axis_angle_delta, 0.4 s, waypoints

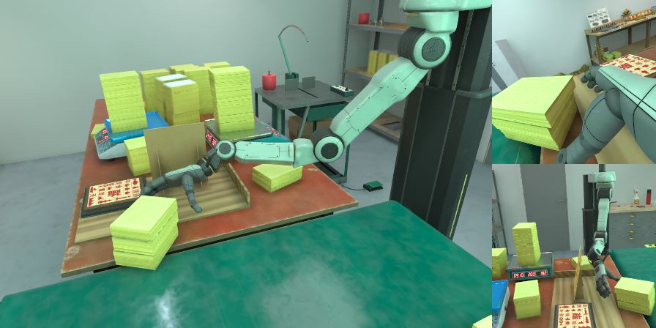R 836 -286 854, 62 50 -61, 68 -72 9, 115, tips 19 -39 131, 27 150 131, 5 150 132, -16 149 129. Base. Camera 1111 614 1439, -48 -76 -44, -83 55 -4

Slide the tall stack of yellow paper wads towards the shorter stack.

position: 4.2 1.4 -1.9; rotation: 0.32 -0.50 0.81 2.5; thumb: 0.1 1.1 0.9; index: 0.0 -0.9 0.8; middle: 0.0 -0.9 0.8; ring: 0.0 -1.0 0.8
base: 0.0 0.0 0.0
